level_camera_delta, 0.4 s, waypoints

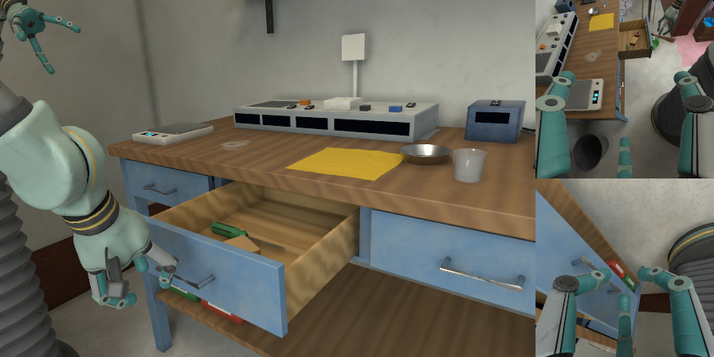R -205 310 482, 11 90 43, -99 4 16, 44, tips 0 -30 146, 26 15 146, -26 15 147. L -587 -61 1066, 66 65 -38, -29 -25 -92, 142, tips 0 82 147, 71 -41 147, -71 -41 147. Camera 380, -2 32 95, 100 6 0

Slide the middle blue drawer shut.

R511536514500502498501t500500500i500500500m500500500 L500500500500500500500
